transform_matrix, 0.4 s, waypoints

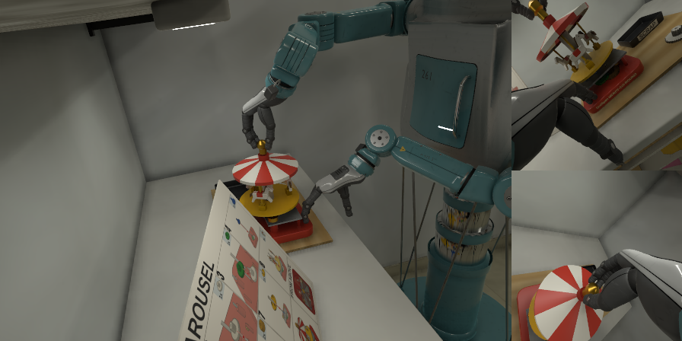R 563 -29 1042, 0 0 -100, 58 -81 0, 20, tips 15 29 125, 24 64 126, 7 64 125. L 430 23 838, 16 0 -99, -99 0 -16, 96, tips 15 12 123, 23 -106 124, 6 -106 126. Base. Camera 700 712 1338, -14 -89 -44, -97 21 -13
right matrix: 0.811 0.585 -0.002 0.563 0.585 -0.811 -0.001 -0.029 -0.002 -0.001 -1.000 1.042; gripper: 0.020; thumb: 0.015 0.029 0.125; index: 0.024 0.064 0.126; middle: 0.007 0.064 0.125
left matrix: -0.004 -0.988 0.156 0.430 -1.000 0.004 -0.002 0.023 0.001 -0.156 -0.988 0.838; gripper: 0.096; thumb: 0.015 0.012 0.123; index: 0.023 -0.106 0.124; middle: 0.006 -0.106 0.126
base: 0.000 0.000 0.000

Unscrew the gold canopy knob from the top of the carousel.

right matrix: 0.419 0.908 -0.001 0.564 0.908 -0.419 -0.002 -0.029 -0.003 0.000 -1.000 1.041; gripper: 0.005; thumb: 0.017 0.039 0.122; index: 0.023 0.061 0.124; middle: 0.007 0.061 0.124
left matrix: -0.005 -0.990 0.141 0.428 -1.000 0.005 -0.001 0.023 0.001 -0.141 -0.990 0.835; middle: 0.006 -0.102 0.126
